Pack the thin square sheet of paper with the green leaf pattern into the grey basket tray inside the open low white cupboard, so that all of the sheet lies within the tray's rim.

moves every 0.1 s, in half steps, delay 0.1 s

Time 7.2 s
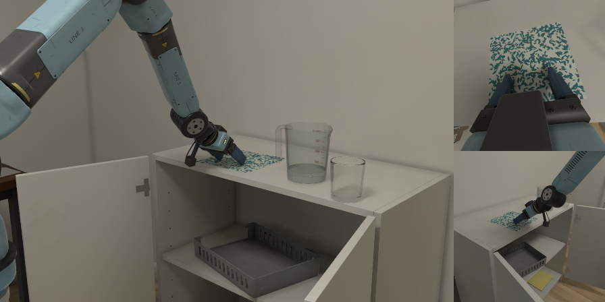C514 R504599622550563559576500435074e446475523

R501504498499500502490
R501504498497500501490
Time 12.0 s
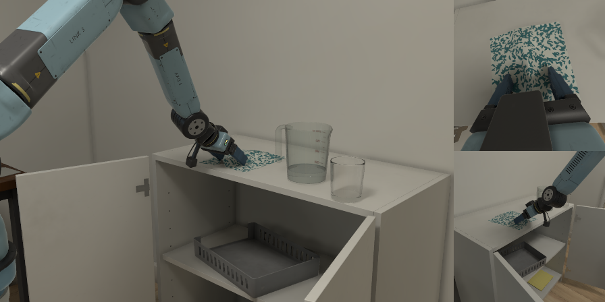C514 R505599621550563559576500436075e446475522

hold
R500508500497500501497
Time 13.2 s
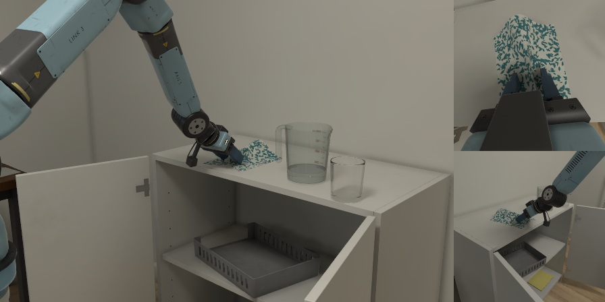C514 R505598621550563559576500435043e446475523

R498508499499498502490
R497510501497500501490
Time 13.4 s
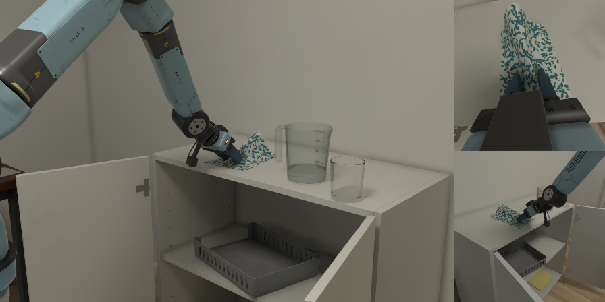C514 R505598621550563559577500436035e446475522

R497510501497500501490
R497510501499500502490
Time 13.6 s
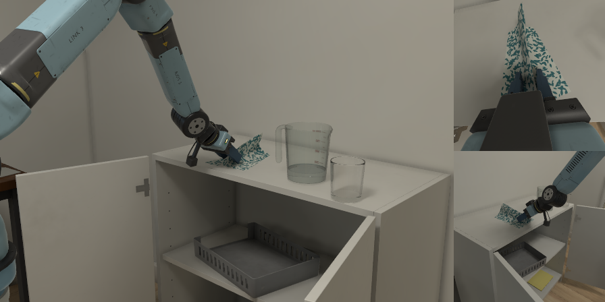C514 R505598621550563559576499435027e445475523

R501510498499500504490
R501510498497500503490
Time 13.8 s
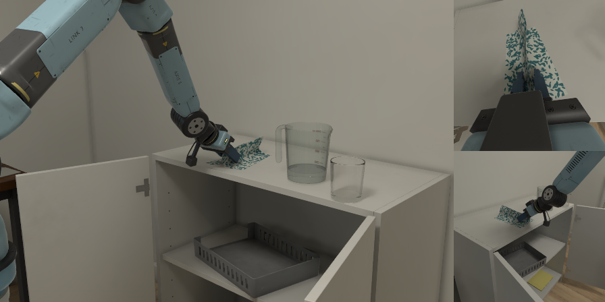C514 R505599621550563559576500435014e446475522

R500504500497500501491
hold
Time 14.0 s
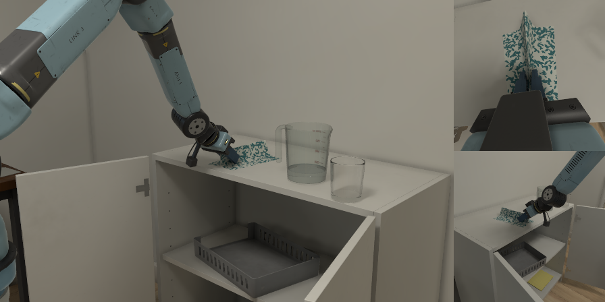C514 R505599621550564559576500435008e445475523

R501504498500500500497
R501506498
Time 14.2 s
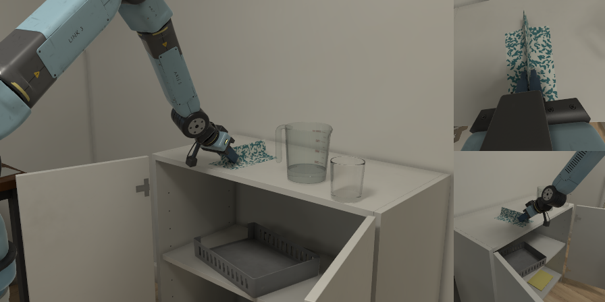C514 R505599621550563559576500435007e446475523

hold
hold
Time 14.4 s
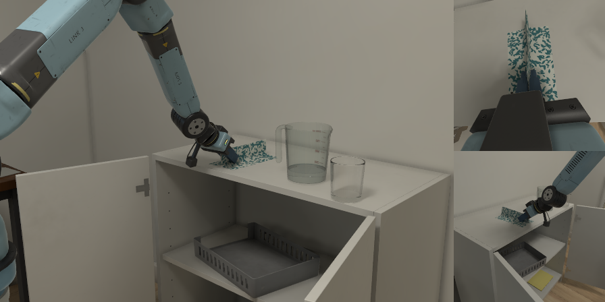C514 R505599621550563559576500435007e446475523

R500508500
hold
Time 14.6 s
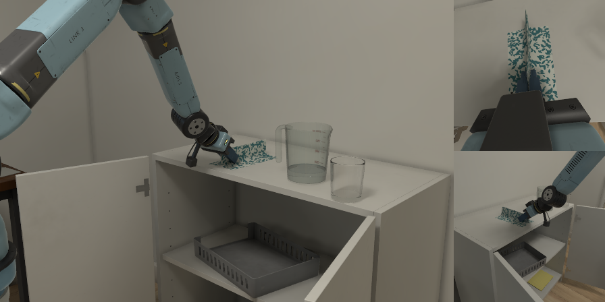C514 R505599621550563559576500435007e446475523

hold
R496482494
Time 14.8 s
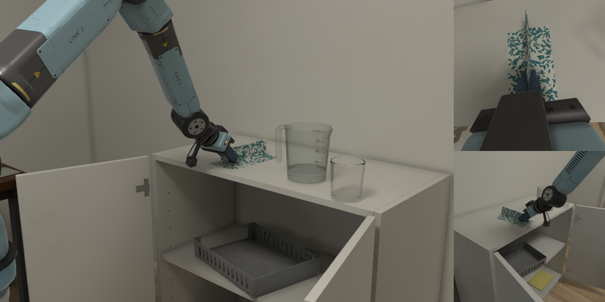C514 R505599621550563559576500435007e446475523

R490462487
R482432480
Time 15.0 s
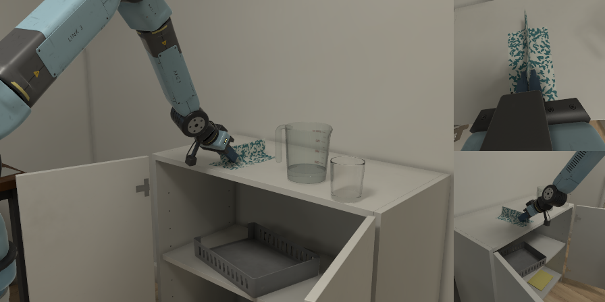C514 R504595620550564559576500435007e444472521

R472420474
R454428458
